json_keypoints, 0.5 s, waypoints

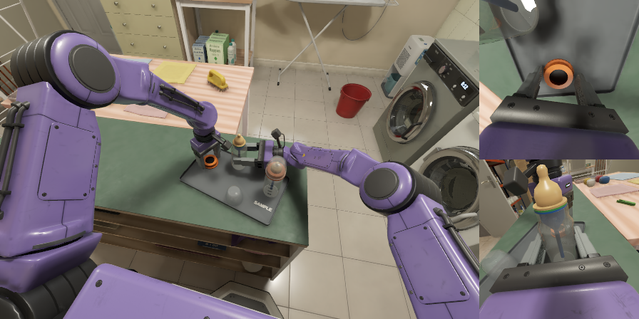R 560 138 68, -11 98 -14, 99 11 0, 55. L 540 245 27, 0 0 -100, -87 49 0, 65. Base. Camera 123 19 619, 59 16 -79, 25 -97 0
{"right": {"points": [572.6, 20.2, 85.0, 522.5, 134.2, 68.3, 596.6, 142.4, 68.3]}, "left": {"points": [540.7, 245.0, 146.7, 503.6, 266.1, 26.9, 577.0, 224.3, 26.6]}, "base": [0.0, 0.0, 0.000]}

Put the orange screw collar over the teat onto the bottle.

{"right": {"points": [572.7, 20.2, 84.7, 525.3, 134.5, 68.0, 594.0, 142.2, 68.2]}, "left": {"points": [540.7, 245.2, 143.4, 510.4, 262.6, 23.5, 570.8, 228.2, 23.4]}}
